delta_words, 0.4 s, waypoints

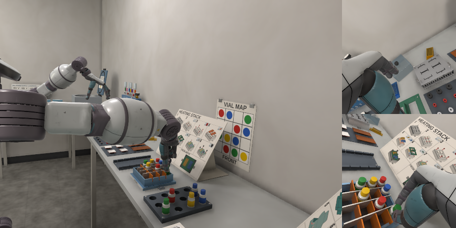R 6 376 933, 0 99 10, 30 -10 95, 4, tips 22 40 153, 24 73 155, 9 56 78. L -505 170 1591, 0 100 0, -84 0 -55, 119, tips 22 14 152, 30 -130 154, 6 -130 154. Base. Camera 458, 1 16 99, 100 -5 0

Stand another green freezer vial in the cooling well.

R down 1 open 3t500498500i500502500m500500500 L right 0 B500500500
